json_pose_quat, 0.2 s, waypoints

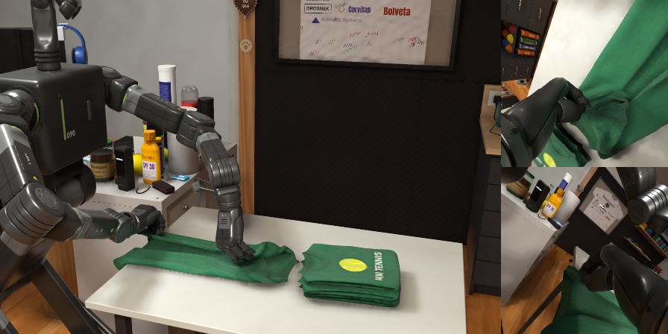R 242 44 837, 1 55 -84, 1 84 55, 0, tips 16 49 121, 19 58 126, 4 53 124, -12 49 122, -27 51 109. L 549 -24 854, 34 48 -81, 9 84 53, 0, tips 14 -60 116, 21 -45 122, 3 -51 124, -13 -47 121, -28 -49 109. Base. Camera 985 -1254 1531, -30 90 -32, 95 32 0
{"right": {"position": [0.242, 0.044, 0.837], "rotation": [0.003, 0.006, 0.958, 0.285], "gripper": 0.000, "thumb": [0.016, 0.049, 0.121], "index": [0.019, 0.058, 0.126], "middle": [0.004, 0.053, 0.124], "ring": [-0.012, 0.049, 0.122], "little": [-0.027, 0.051, 0.109]}, "left": {"position": [0.549, -0.024, 0.854], "rotation": [0.152, 0.090, 0.947, 0.266], "gripper": 0.000, "thumb": [0.014, -0.060, 0.116], "index": [0.021, -0.045, 0.122], "middle": [0.003, -0.051, 0.124], "ring": [-0.013, -0.047, 0.121], "little": [-0.028, -0.049, 0.109]}, "base": [0.000, 0.000, 0.000]}

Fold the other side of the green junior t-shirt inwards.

{"right": {"position": [0.242, 0.042, 0.833], "rotation": [0.002, 0.005, 0.957, 0.290], "thumb": [0.018, 0.068, 0.110], "index": [0.020, 0.038, 0.118], "middle": [0.005, 0.047, 0.122], "ring": [-0.012, 0.050, 0.122]}, "left": {"position": [0.548, -0.028, 0.845], "rotation": [0.154, 0.100, 0.944, 0.274], "thumb": [0.018, -0.068, 0.111], "index": [0.020, -0.037, 0.118], "middle": [0.005, -0.045, 0.121], "ring": [-0.013, -0.048, 0.121], "little": [-0.028, -0.050, 0.109]}}
